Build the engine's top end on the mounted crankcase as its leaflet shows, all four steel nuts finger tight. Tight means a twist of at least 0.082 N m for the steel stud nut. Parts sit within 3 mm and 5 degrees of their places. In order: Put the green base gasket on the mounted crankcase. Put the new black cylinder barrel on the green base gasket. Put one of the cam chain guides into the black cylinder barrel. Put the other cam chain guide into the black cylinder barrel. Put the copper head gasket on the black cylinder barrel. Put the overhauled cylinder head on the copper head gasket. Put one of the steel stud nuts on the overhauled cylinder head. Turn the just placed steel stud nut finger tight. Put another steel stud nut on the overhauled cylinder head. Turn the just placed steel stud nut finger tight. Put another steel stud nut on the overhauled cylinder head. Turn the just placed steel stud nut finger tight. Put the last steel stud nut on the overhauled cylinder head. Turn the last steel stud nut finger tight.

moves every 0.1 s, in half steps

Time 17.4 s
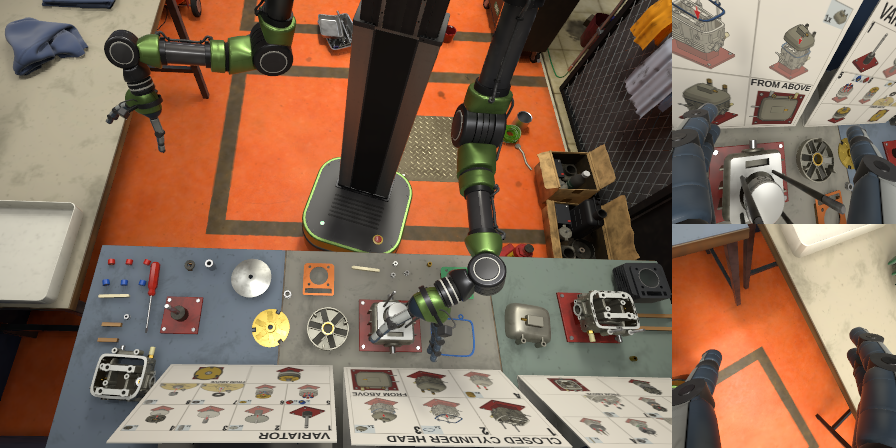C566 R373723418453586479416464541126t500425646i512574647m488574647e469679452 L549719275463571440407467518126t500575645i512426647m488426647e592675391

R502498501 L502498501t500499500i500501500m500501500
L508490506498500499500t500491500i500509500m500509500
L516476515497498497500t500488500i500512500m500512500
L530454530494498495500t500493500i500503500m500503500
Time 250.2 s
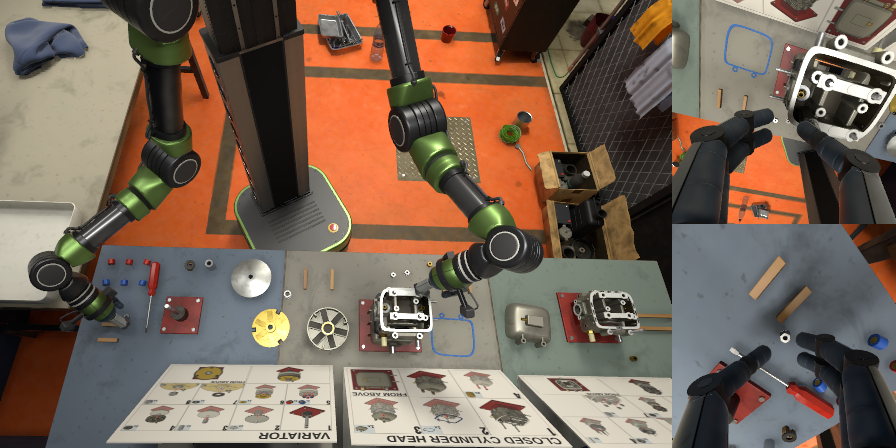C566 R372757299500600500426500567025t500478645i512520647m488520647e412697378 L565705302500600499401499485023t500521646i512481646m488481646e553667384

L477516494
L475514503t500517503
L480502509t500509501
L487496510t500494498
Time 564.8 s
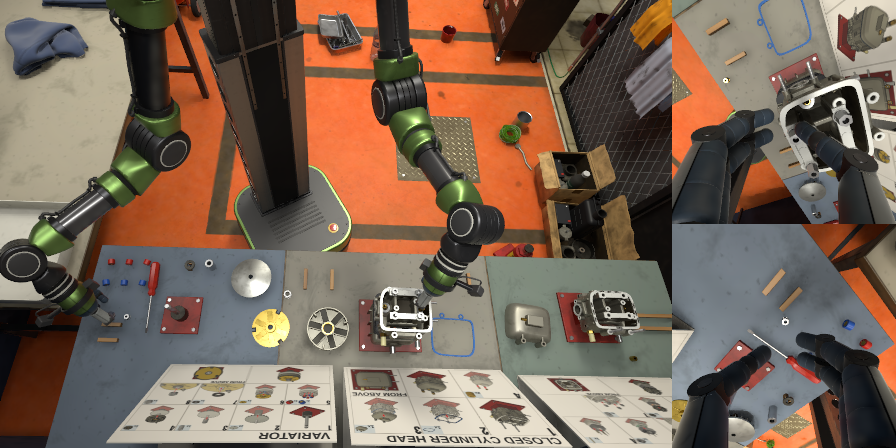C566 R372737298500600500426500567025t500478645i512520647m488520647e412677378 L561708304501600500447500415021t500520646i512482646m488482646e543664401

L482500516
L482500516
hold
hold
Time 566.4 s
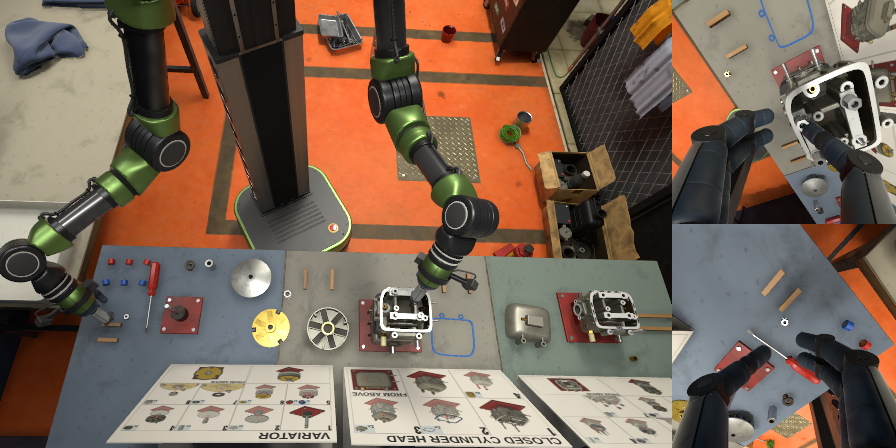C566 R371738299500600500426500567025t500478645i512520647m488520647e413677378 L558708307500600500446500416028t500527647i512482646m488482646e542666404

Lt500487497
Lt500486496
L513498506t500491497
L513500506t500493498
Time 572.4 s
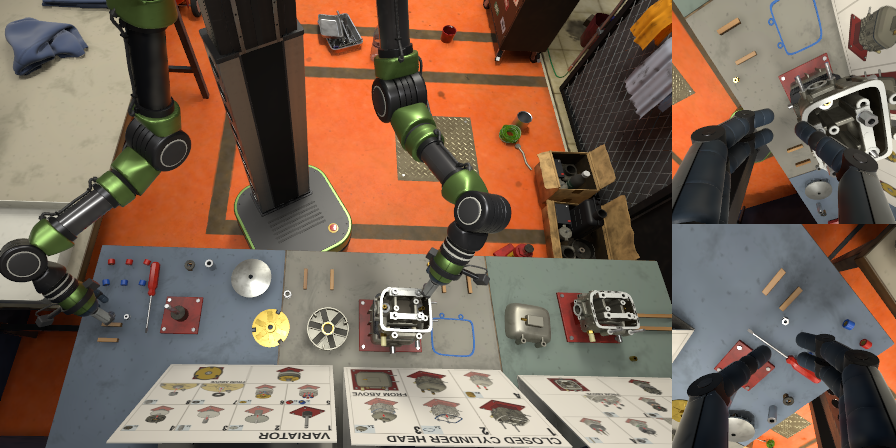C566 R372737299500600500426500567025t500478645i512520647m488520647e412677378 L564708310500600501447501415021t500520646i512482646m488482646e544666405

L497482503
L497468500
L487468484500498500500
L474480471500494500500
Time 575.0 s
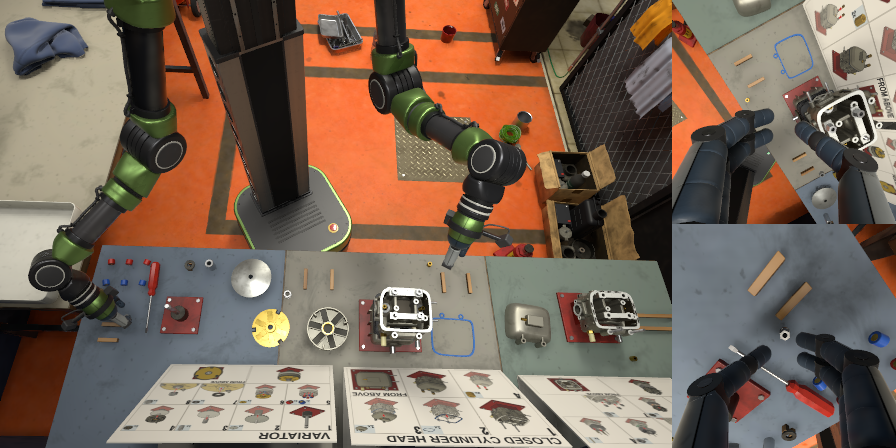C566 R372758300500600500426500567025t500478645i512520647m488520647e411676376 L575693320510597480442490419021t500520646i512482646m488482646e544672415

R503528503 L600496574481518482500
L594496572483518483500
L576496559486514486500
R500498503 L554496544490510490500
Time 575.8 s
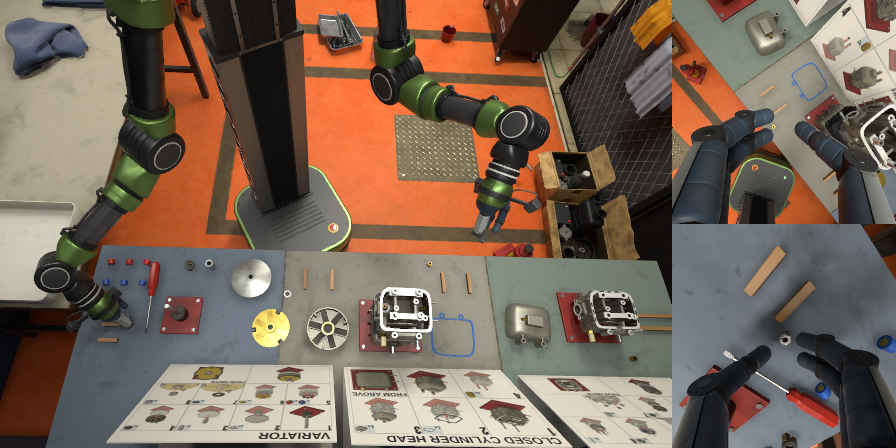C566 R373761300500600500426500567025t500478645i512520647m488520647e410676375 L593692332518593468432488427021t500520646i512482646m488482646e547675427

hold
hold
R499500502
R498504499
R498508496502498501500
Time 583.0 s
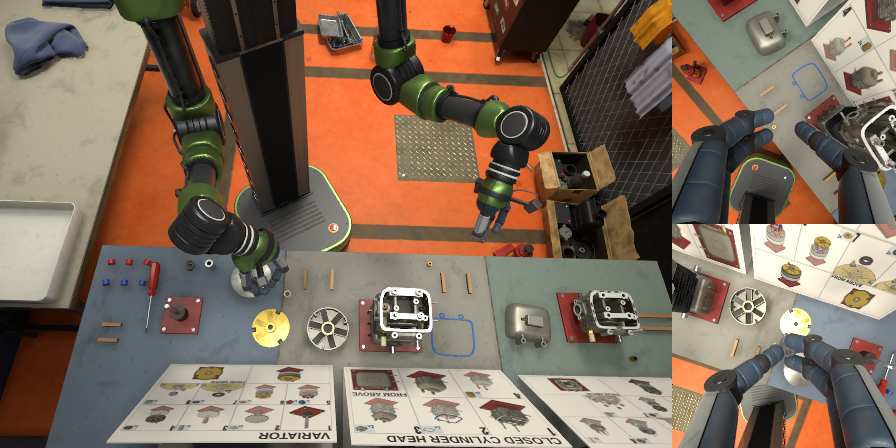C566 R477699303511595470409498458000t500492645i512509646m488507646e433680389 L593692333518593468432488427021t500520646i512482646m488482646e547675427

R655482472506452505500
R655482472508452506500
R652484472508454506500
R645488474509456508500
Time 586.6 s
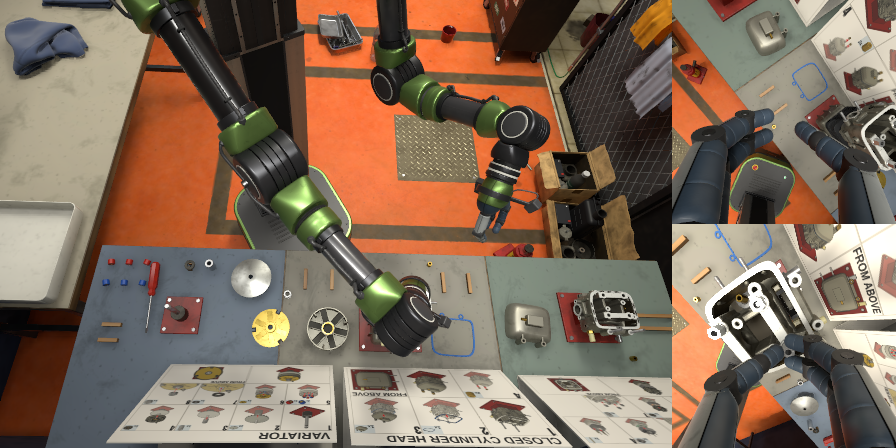C566 R543706291500600500453500411000t500492645i512509646m488507646e479642341 L594692333518593468432488427021t500520646i512482646m488482646e546675427

hold
R497500503m500497499
R497502503500506500500
R499502502500544500500
R500502500500586500500
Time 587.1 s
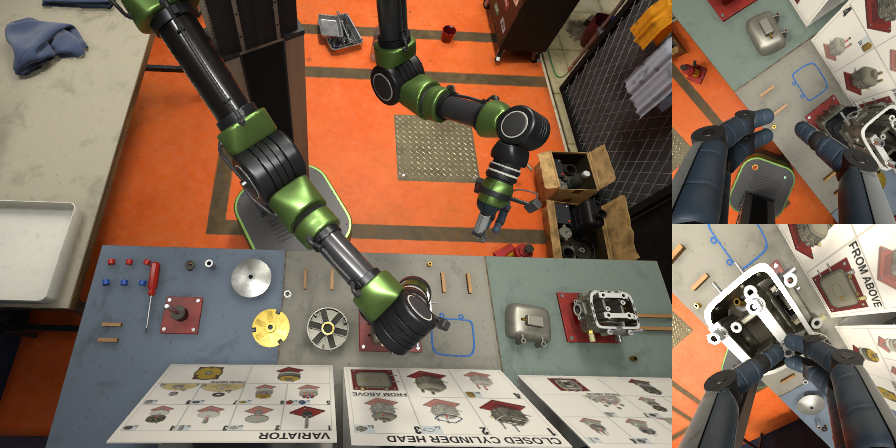C566 R544707291500600500442500419000t500492645i512509646m488507646e478644342 L594692333518593468432488427021t500520646i512482646m488482646e546675427

R500502500500616500500t500507497i500495498m500495498
R498502499501628498500
R498502499501632498500
R498502499500634497500
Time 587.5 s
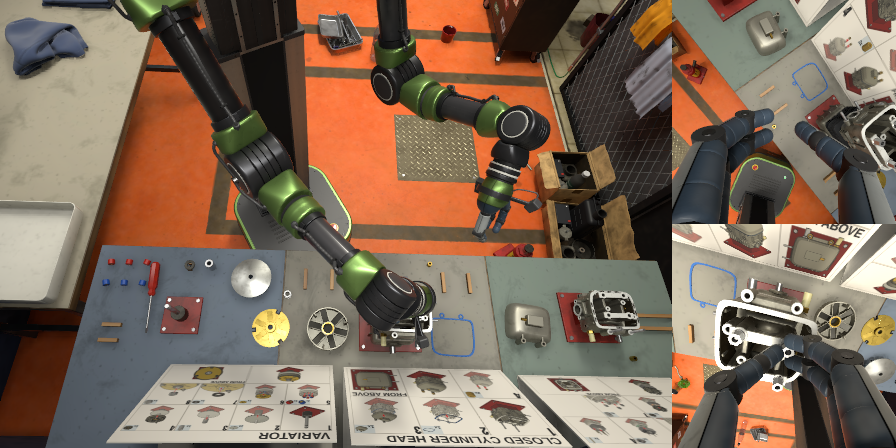C566 R544707290499600500402499480000t500492645i512509646m488507646e471656351 L594692333518593468432488427021t500520646i512482646m488482646e547675427

R496502499498634499500
R496502499498626499500
R497500500497590497500
R497500500497548497500
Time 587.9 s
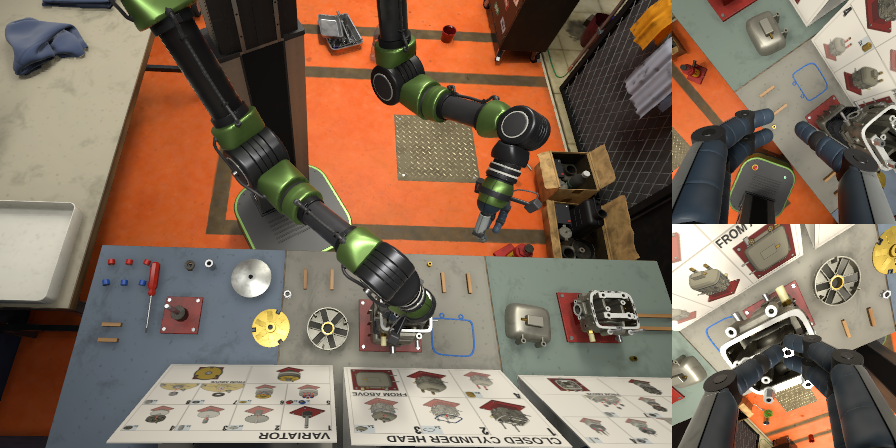C566 R544707289500600500410500544000t500491645i512508646m488506646e468662359 L594692333518593468432488427021t500520646i512482646m488482646e547675427

hold
hold
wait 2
R497498503
R497494503
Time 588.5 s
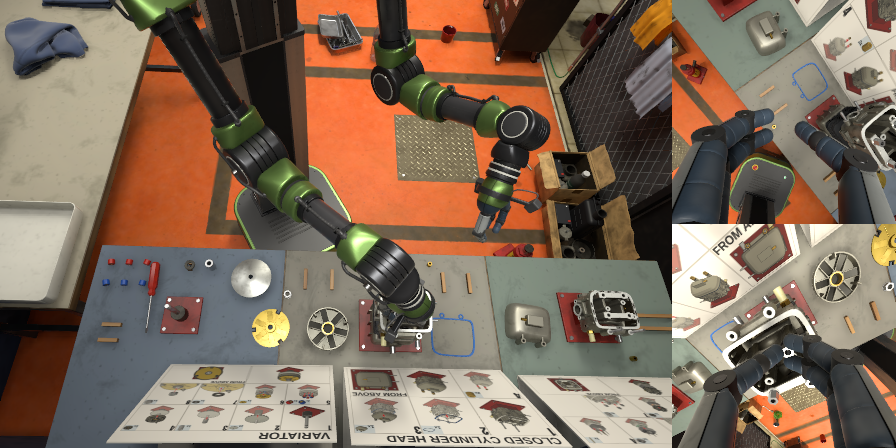C566 R544707289501600499412501548000t500491645i512508646m488506646e468663360 L594692333518593468432488427021t500520646i512482646m488482646e547675427

hold
R497494503
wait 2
Rt500506498i500497499m500497499
Rt500499499i500502500m500503500
Rt500492500i500508501m500510501
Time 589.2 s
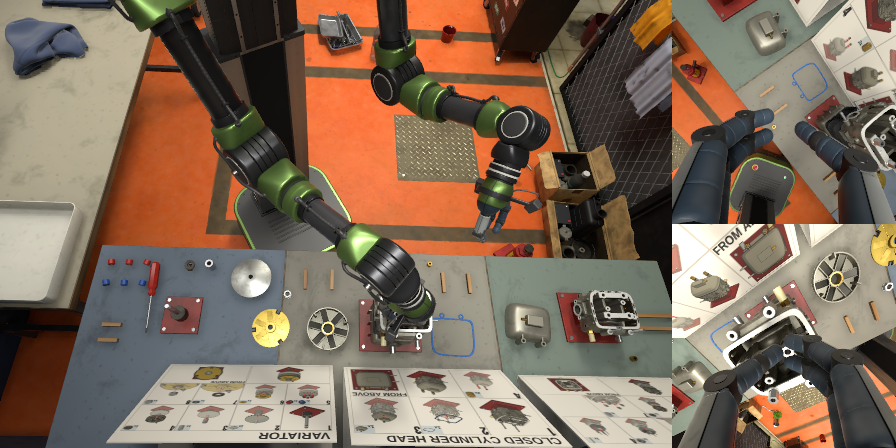C566 R544706289500600499412501548000t500491645i512509646m488507646e468663360 L594692333518593468432488427021t500520646i512482646m488482646e546675427

Rt500489500i500510501m500512501
Rt500490501i500510501m500510501
R497498500t500495500i500505500
Rm500502500
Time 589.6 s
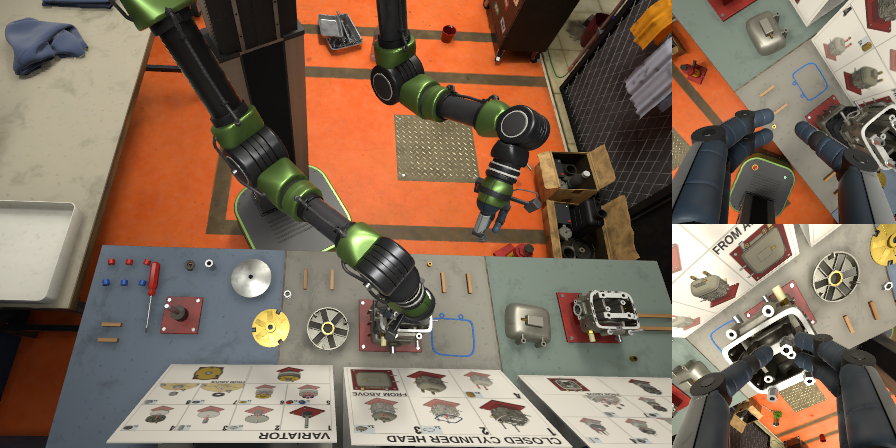C566 R544706290500600499412501548022t500480646i512519647m488519647e468663360 L594692333518593468432488427021t500520646i512482646m488482646e546675427

hold
R497498500500478500500
R494498501502442501500
R492498501502408501500
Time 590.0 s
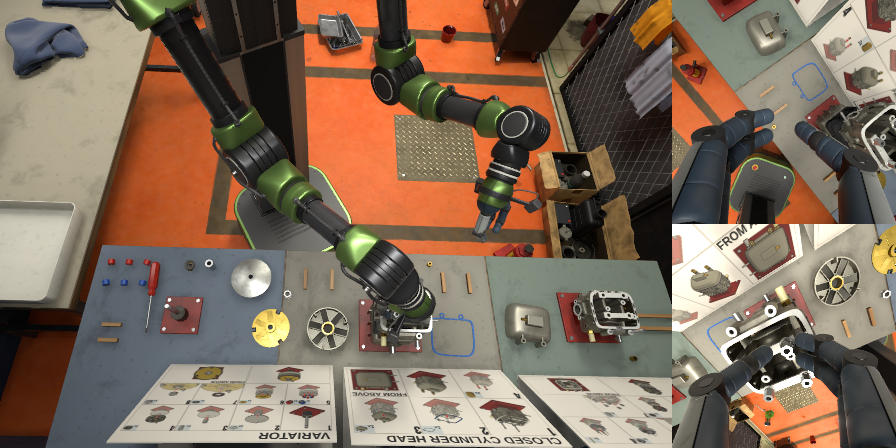C566 R544706290500600499407500536022t500480645i512519647m488519647e468663359 L594692333518593468432488427021t500520646i512482646m488482646e547675427

R492500501500388500500
R493500499501382498500
R493500499501380498500
R493498499501380498500
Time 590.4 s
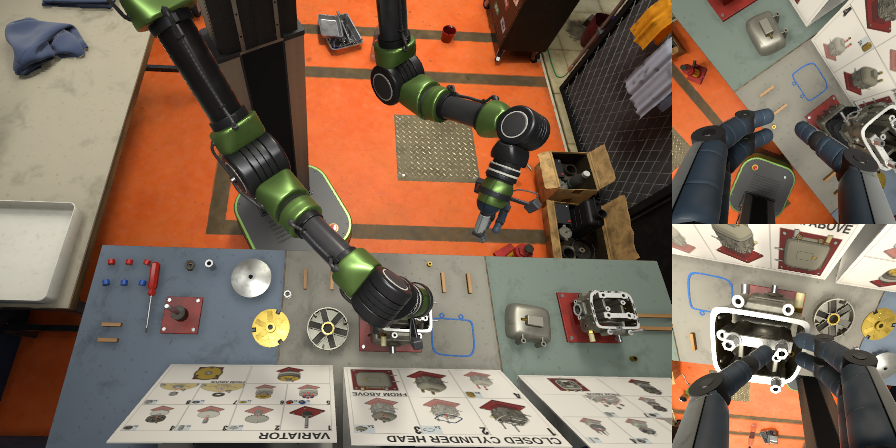C566 R542707289499600500405499469022t500480645i512519647m488519647e471656351 L594692333518593468432488427021t500520646i512482646m488482646e547675427

R492498501501382498500
R493496502501404498500
R496496505503440500500
hold
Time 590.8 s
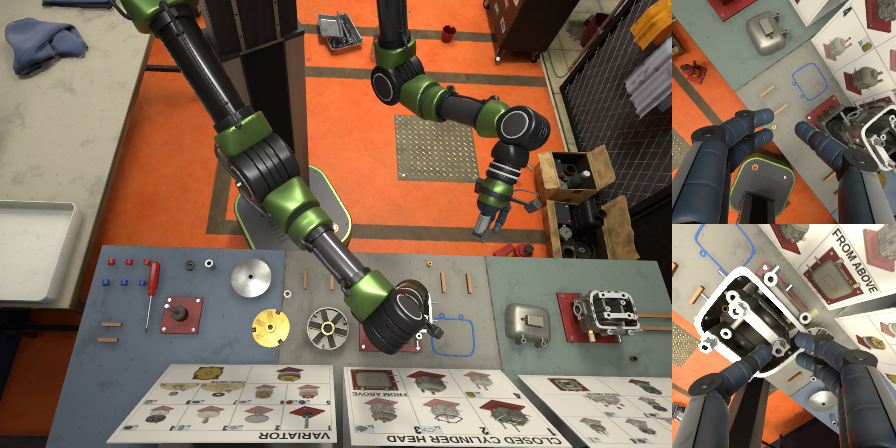C566 R542707289500600500438500422022t500480645i512519647m488519647e476647343 L594692333518593468432488427021t500520646i512482646m488482646e546675427

hold
hold
hold
R499496492
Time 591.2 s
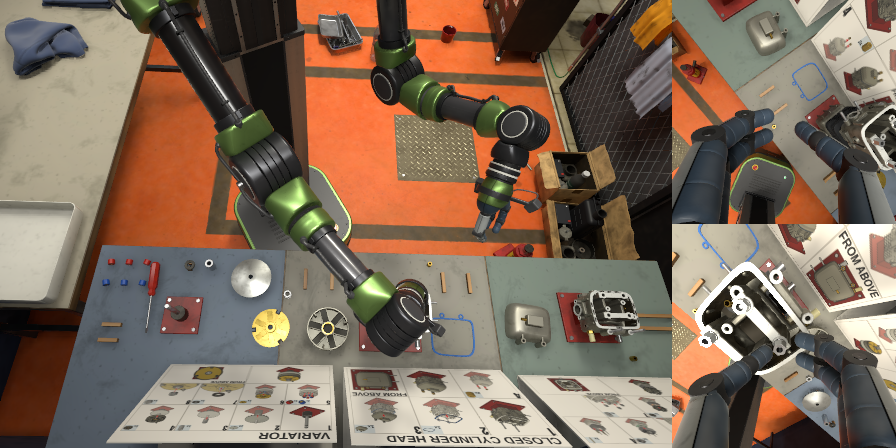C566 R542706289500600500441500420022t500480645i512519647m488519647e476645342 L594692333518593468432488427021t500520646i512482646m488482646e546675427

R500494482
R501494477
R500496482
R498498483t500503500
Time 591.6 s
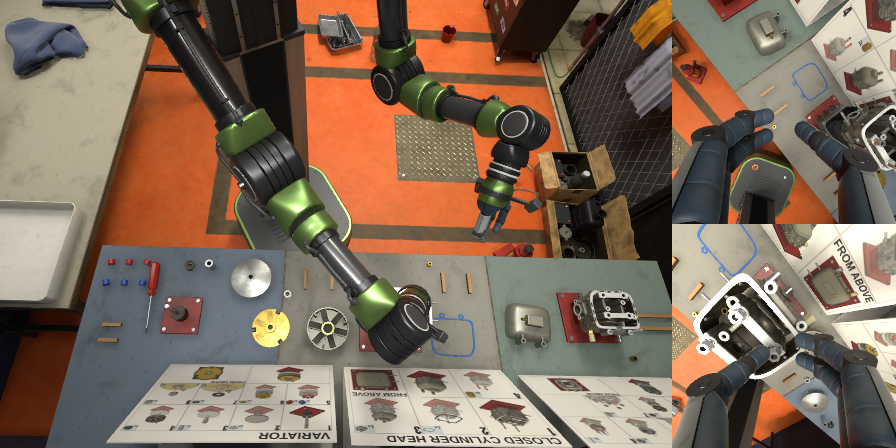C566 R543706286500600501441500420025t500477646i512519647m488519647e478641339 L594692333518593468432488427021t500520646i512482646m488482646e546675427

R496500486t500505500
R492500488
R488502490t500506499
R484500492t500506498
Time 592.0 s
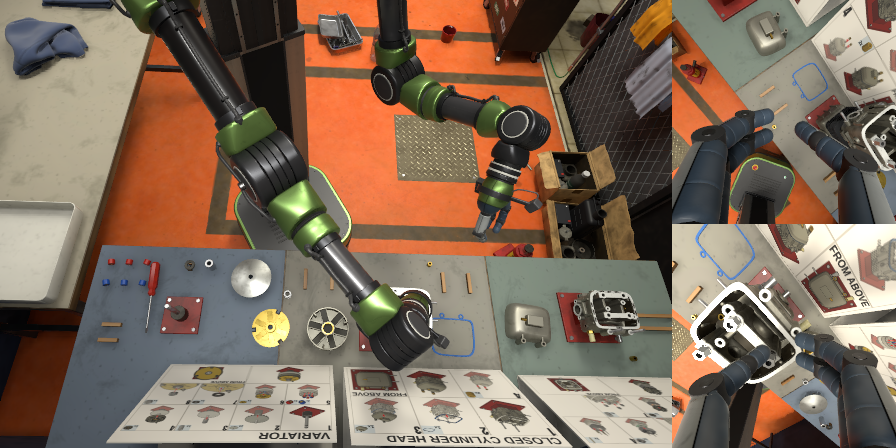C566 R543706284500600501441500420024t500478647i512519647m488519647e479638337 L594692333518593468432488427021t500520646i512482646m488482646e547675427

R481500495t500506498
R477500497
R475500503t500504499
R475500508t500501499
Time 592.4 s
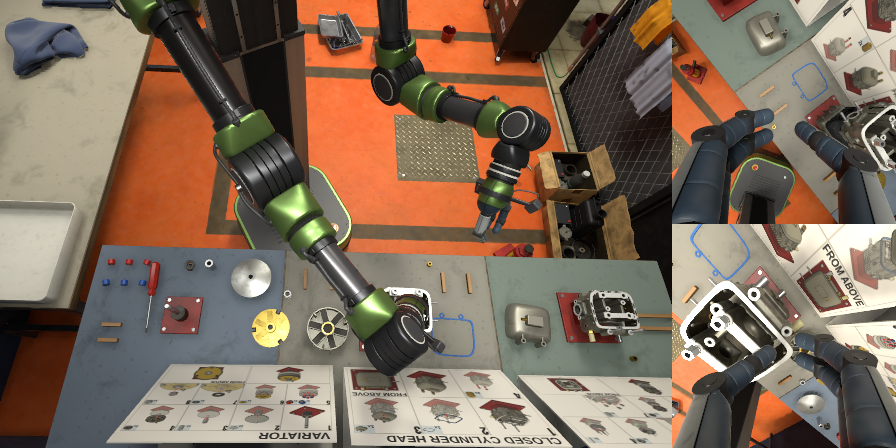C566 R540706282500600500440500420018t500484644i512519647m488519647e477639337 L594692333518593468432488427021t500520646i512482646m488482646e546675427

R479500513t500499500
R485498519t500497501
R492498519t500497501
R498498522t500496501
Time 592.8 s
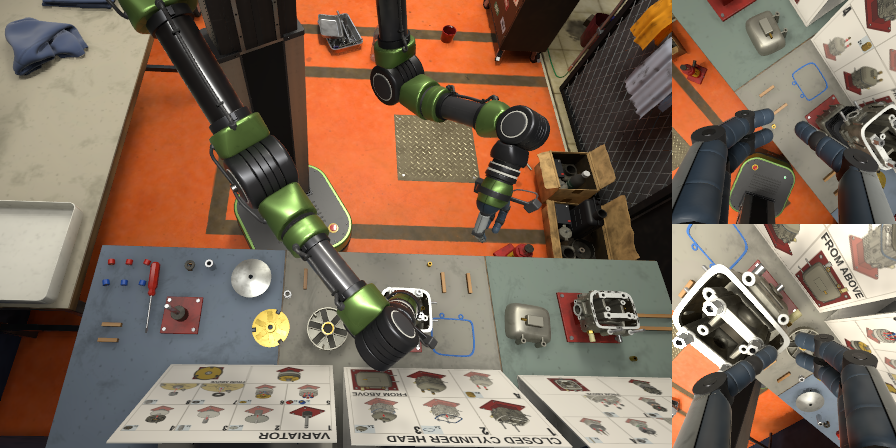C566 R537706284500600500440500420017t500485644i512519647m488519647e475644340 L593692333518593468432488427021t500520646i512482646m488482646e546675427

R502500520t500494502
R506500518t500493502
R511500515t500492503
R514498511t500491503
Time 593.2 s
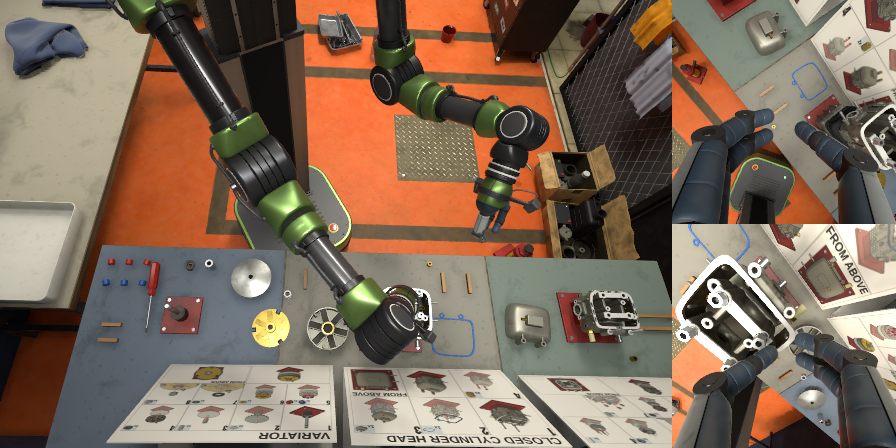C566 R537706287499600501440500420017t500485644i512519647m488519647e474646341 L593692333518593468432488427021t500520646i512482646m488482646e546675427

R516498508t500490503
R520496504t500488503
R523496501t500488503
R522496495t500488503
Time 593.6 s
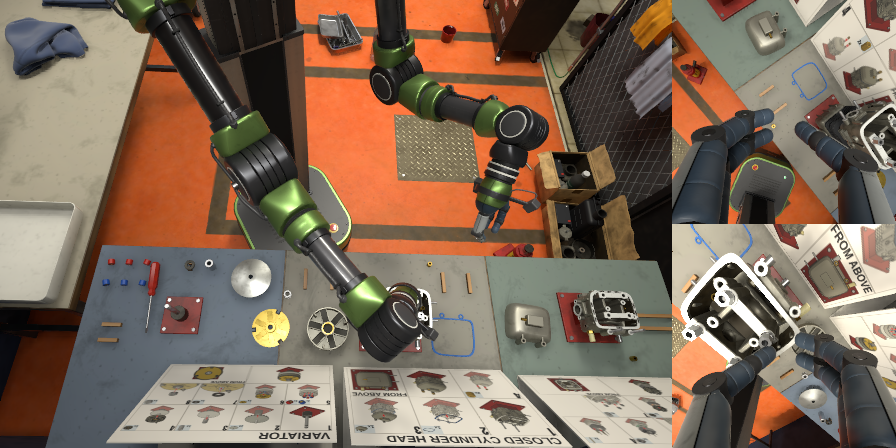C566 R538706288499600501441500419021t500481645i512519647m488519647e476645341 L593692333518593468432488427021t500520646i512482646m488482646e547675427

R524496489t500490502
R513498487t500498500
R506498489t500503499
R498498490t500507499
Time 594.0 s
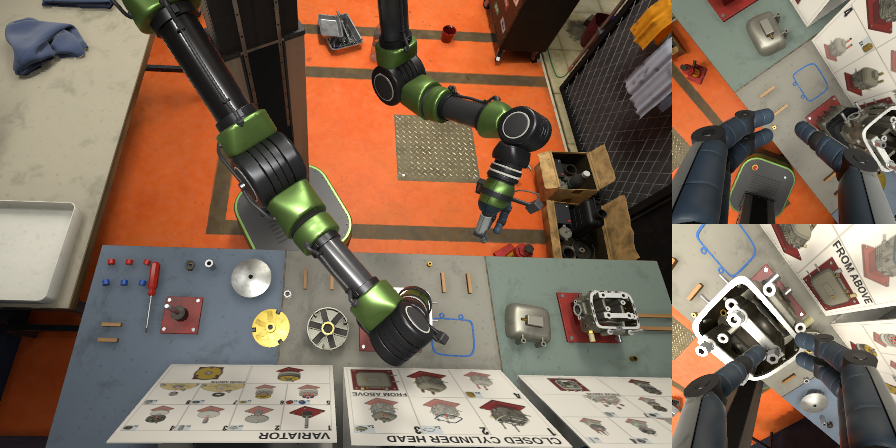C566 R543706286499600501441500420029t500472647i512519647m488519647e478641339 L594692333518593468432488427021t500520646i512482646m488482646e547675427

R495498491t500507499
R494498492t500506499
R491500492t500507498
R486500491t500508498
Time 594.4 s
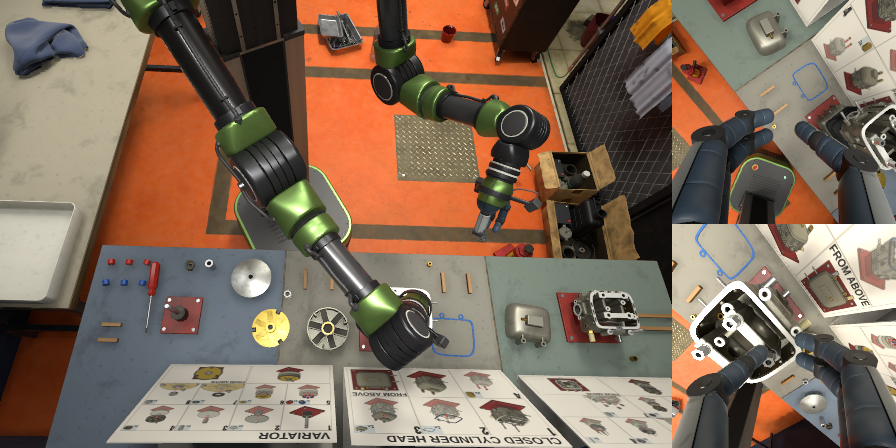C566 R543706284500600500440500420027t500475647i512519647m488519647e479638337 L594692333518593468432488427021t500520646i512482646m488482646e546675427

R482500490t500508498
R477500494t500508498
R473498501t500507498
R472498508
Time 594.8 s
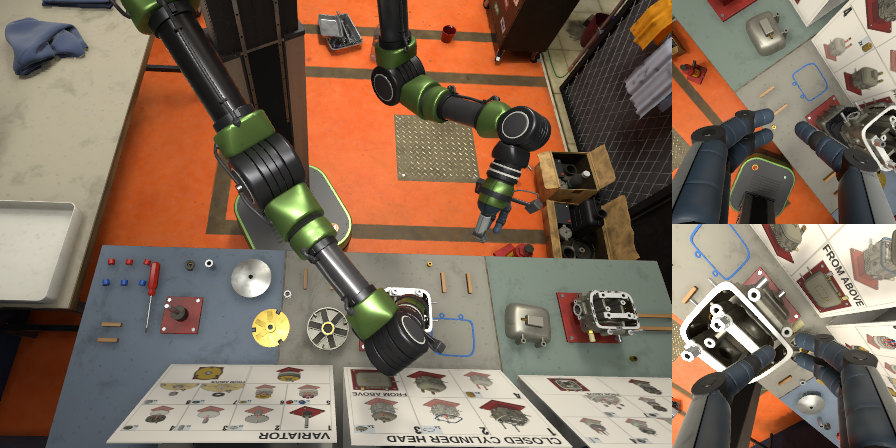C566 R540706282500600500440500420018t500484644i512519647m488519647e477639337 L594692332518593468432488427021t500520646i512482646m488482646e546675427

R477498515
R486498517t500499500
R494498521t500496501
R499498520t500495501
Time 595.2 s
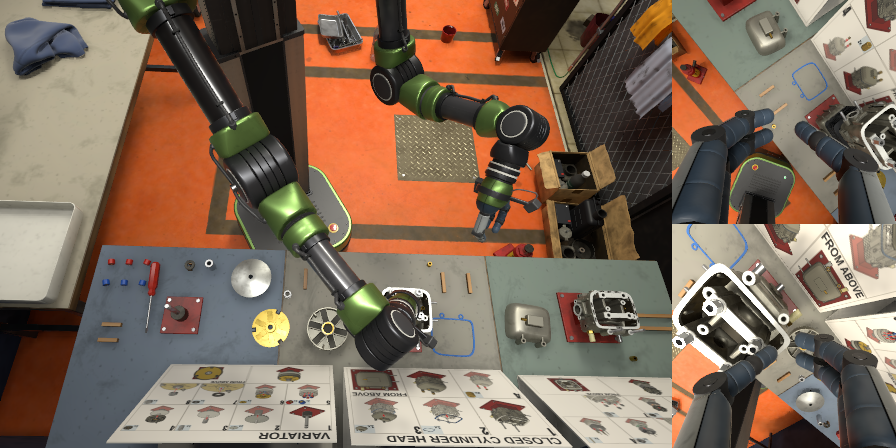C566 R537706285500600500440500420017t500485644i512519647m488519647e475644340 L593692333518593468432488427021t500520646i512482646m488482646e546675427

R502500520t500494502
R506500518t500493502
R510500516t500492503
R514498511t500491503
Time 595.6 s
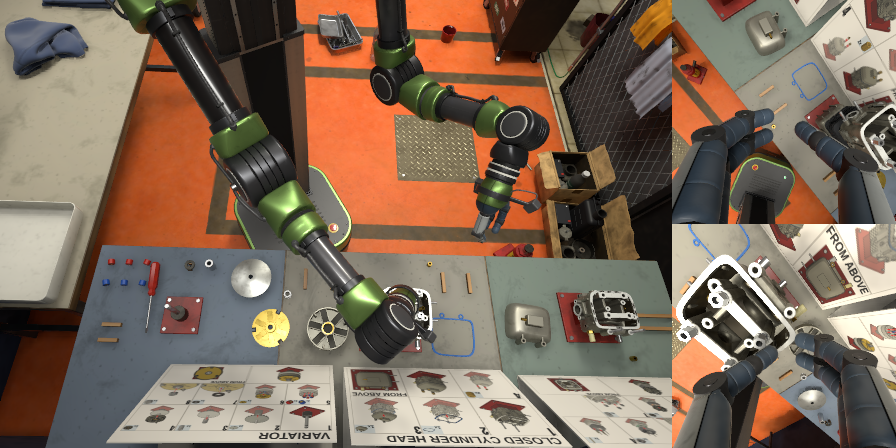C566 R537706287499600500440500420017t500485644i512519647m488519647e474646341 L593692333518593468432488427021t500520646i512482646m488482646e546675427

R516498508t500490503
R519498502t500489503
R520498501t500489502
R523498503
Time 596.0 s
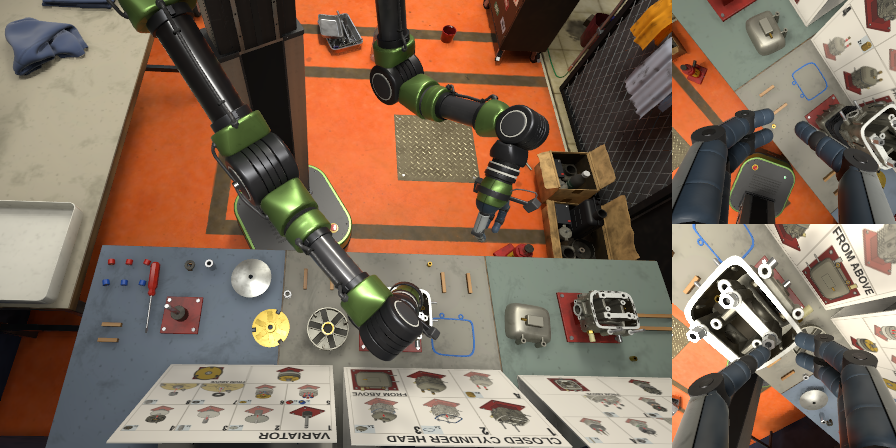C566 R540706288499600501441500419027t500475647i512519647m488519647e476645341 L593692333518593468432488427021t500520646i512482646m488482646e547675427

R518500510t500498500
R510502513t500504499
Rt500506499
Rt500506499
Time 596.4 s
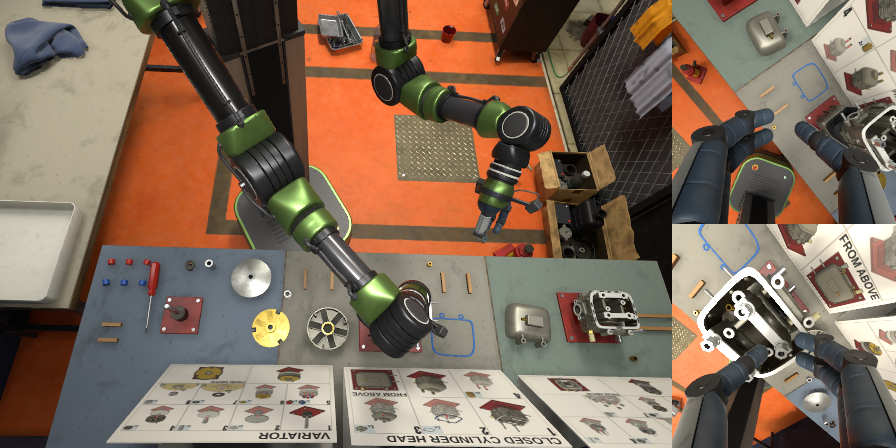C566 R543707289499600501441500420026t500476646i512519647m488519647e477645342 L594692333518593468432488427021t500520646i512482646m488482646e547675427

hold
hold
hold
hold
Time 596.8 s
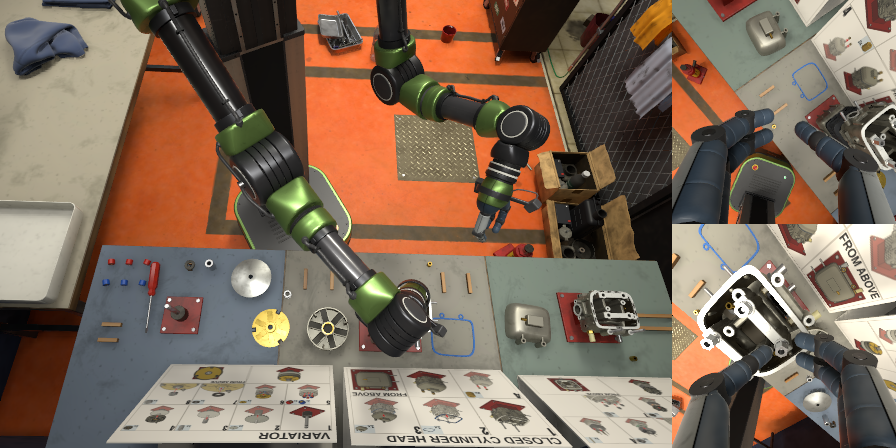C566 R542707289500600500440500420023t500479646i512519647m488519647e477644342 L594692333518593468432488427021t500520646i512482646m488482646e546675427

R498496490
R495496481
R495496478
R497498482
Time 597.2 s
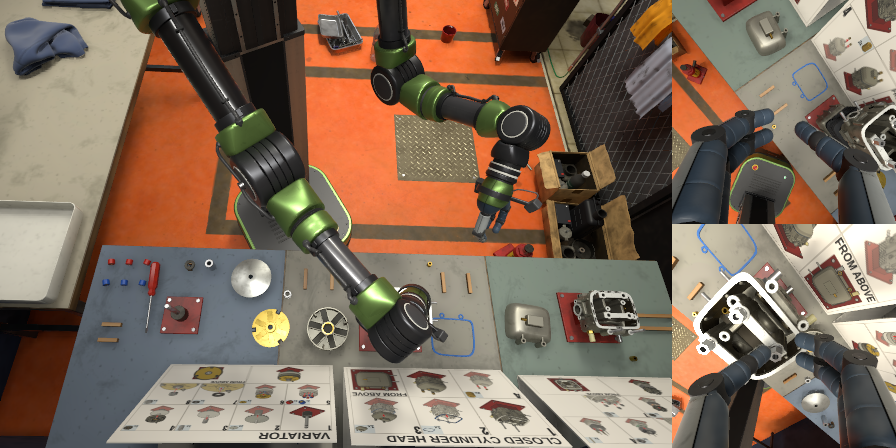C566 R543706287500600501440500420025t500477646i512519647m488519647e478641340 L594692333518593468432488427021t500520646i512482646m488482646e546675427

R497498485t500503499
R493498486t500505499
R490500490
R486500491t500506499
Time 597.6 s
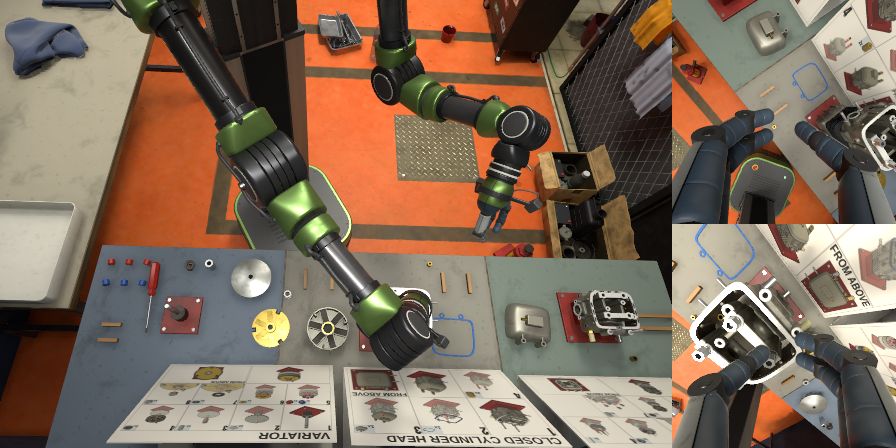C566 R543706284500600501440500420025t500477646i512519647m488519647e479638337 L594692333518593468432488427021t500520646i512482646m488482646e546675427

R484500492t500506498
R479500494
R477498499
R475498505
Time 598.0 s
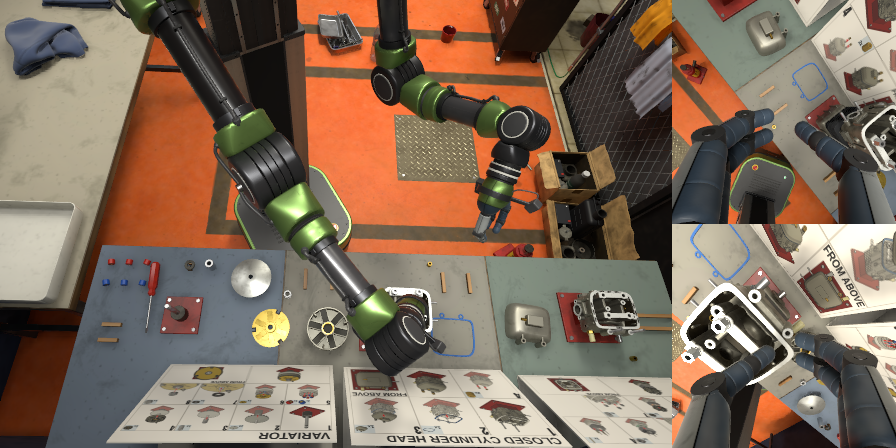C566 R541707282500600500440500420020t500482645i512519647m488519647e478638337 L594692333518593468432488427021t500520646i512482646m488482646e546675427

R477498512
R482500516t500498501
R489498520
R495500522t500496501
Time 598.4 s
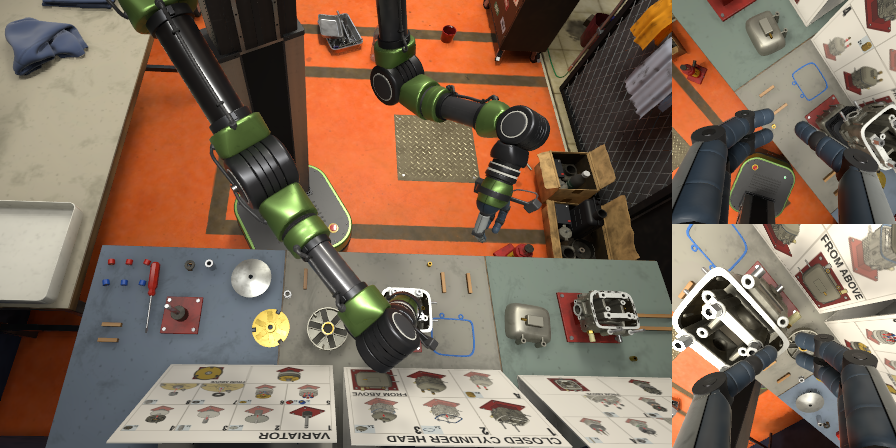C566 R538707284500600500440500420018t500484644i512519647m488519647e475643339 L593692333518593468432488427021t500520646i512482646m488482646e546675427

R501500521t500495502
R503500521t500493502
R509500518t500492503
R513498513t500491503
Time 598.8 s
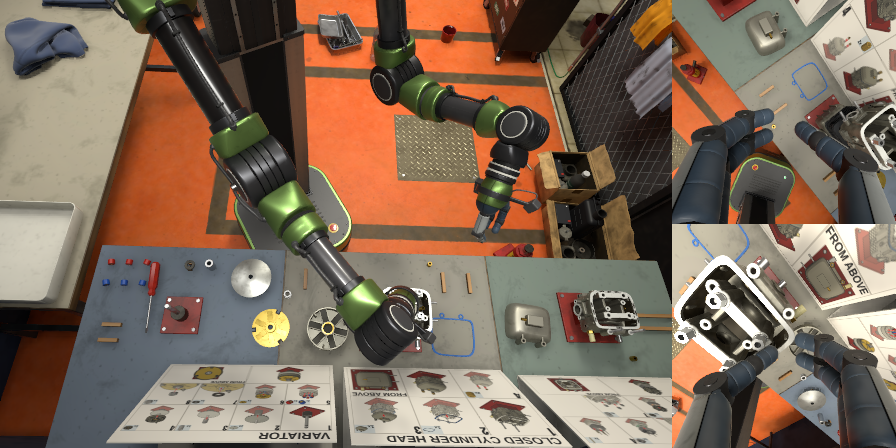C566 R537707287499600501440500420016t500486644i512519647m488519647e474646341 L593692333518593468432488427021t500520646i512482646m488482646e546675427

R515498510t500490503
R519498508t500488503
R523496503t500487503
R524496499t500485504
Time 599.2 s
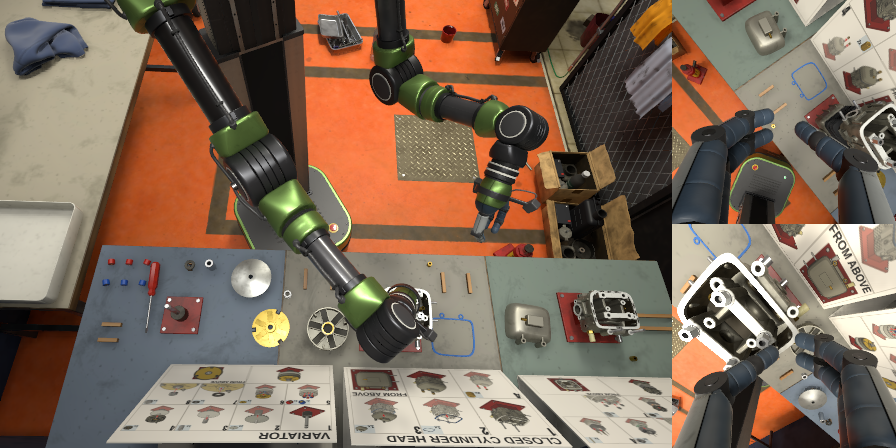C566 R538707287499600501440500420016t500486644i512519647m488519647e475645341 L593692332518593468432488427021t500520646i512482646m488482646e546675427

R528496494t500484504
R530496491t500482504
R531496487t500481504
R532498483t500480504
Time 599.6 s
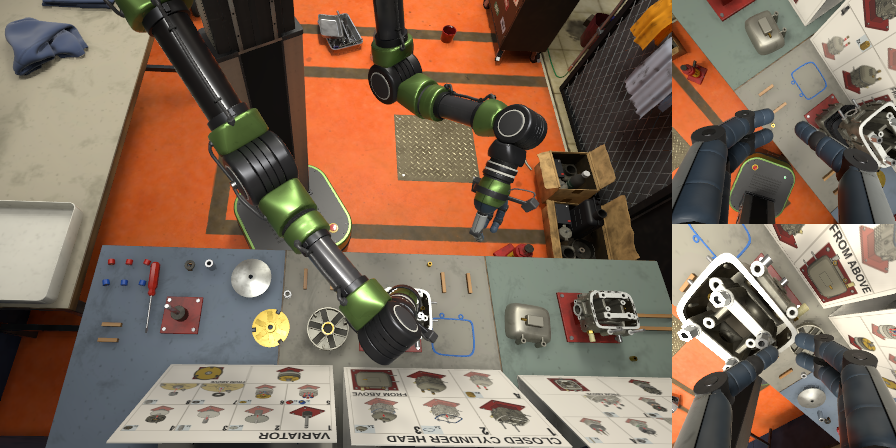C566 R537706287498600502441500419017t500485644i512519647m488519647e477642339 L592691333518593468432488428021t500520646i512482646m488482646e547675426

R532498483t500479504
R532500480t500479504
R532500480
R531502478t500480504
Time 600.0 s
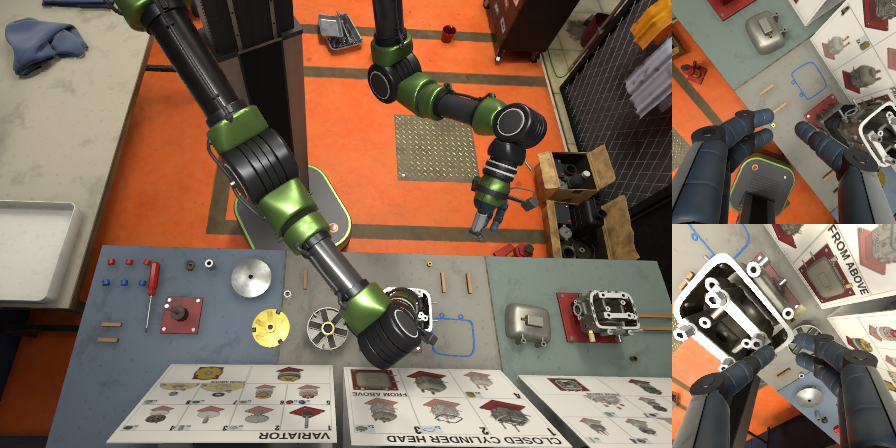C566 R537706286498600502442501418021t500481645i512519647m488519647e478638337 L592691333518593468432488427021t500520646i512482646m488482646e547675426

R528502479t500480504
R525502479
R520502485
R505506504
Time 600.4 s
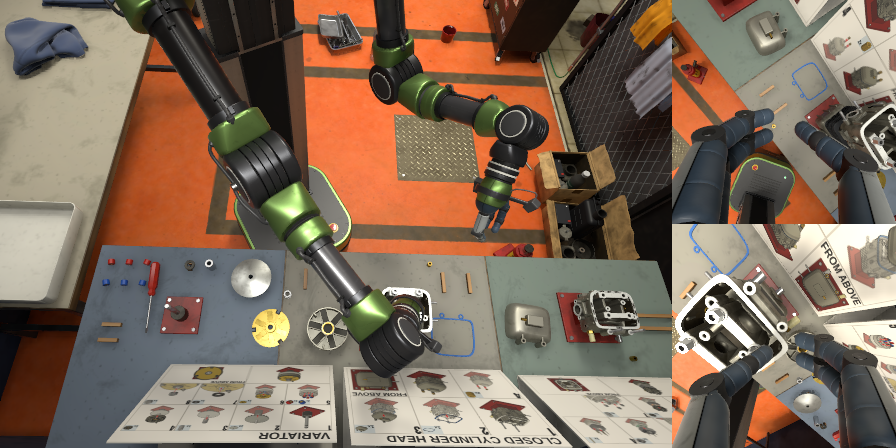C566 R540706281500600501442501419023t500479646i512519647m488519647e478636335 L594692332518593468432488427021t500520646i512482646m488482646e547675427

R490506518
R479500529t500488502
R477496531t500503500
R484496526t500514498
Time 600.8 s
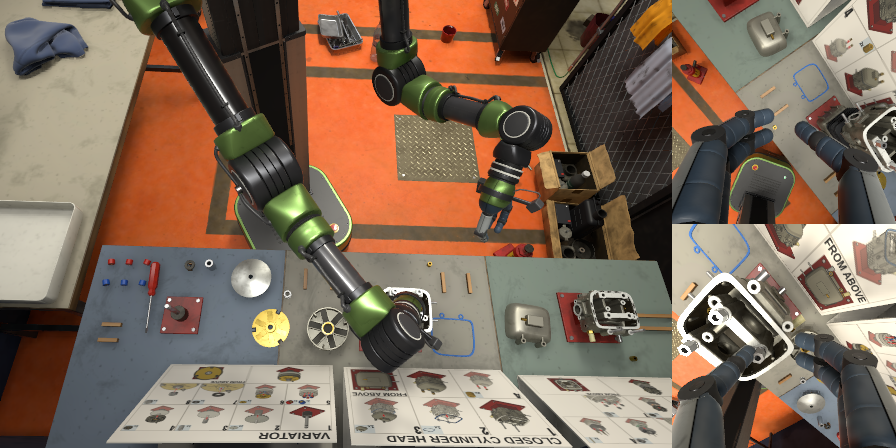C566 R539707285500600500441500420040t500462649i512519647m488519647e476644339 L594692333518593468432488427021t500520646i512482646m488482646e547676427

R494498516t500519497
R502502510t500518496
R509500505t500515496
R511498506t500511496
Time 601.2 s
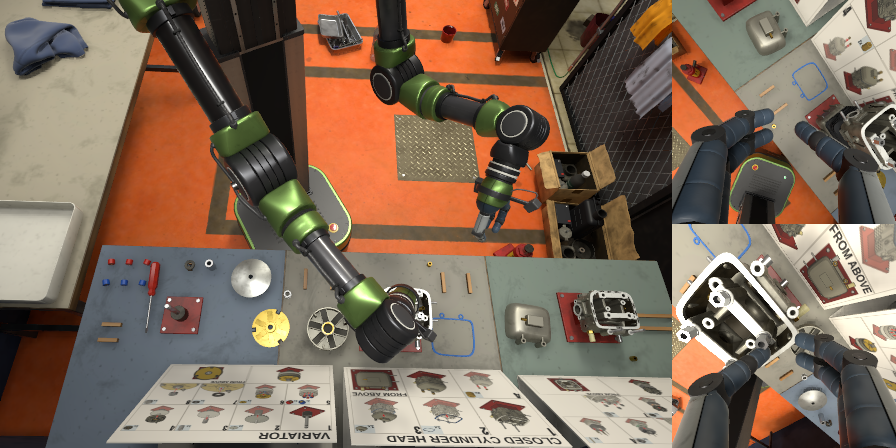C566 R538707287499600501441500419023t500479646i512519647m488519647e475646341 L593692333518593468432488427021t500520646i512482646m488482646e547675427

R512494505
R513492500t500506498
R515492494
R518492491t500503499
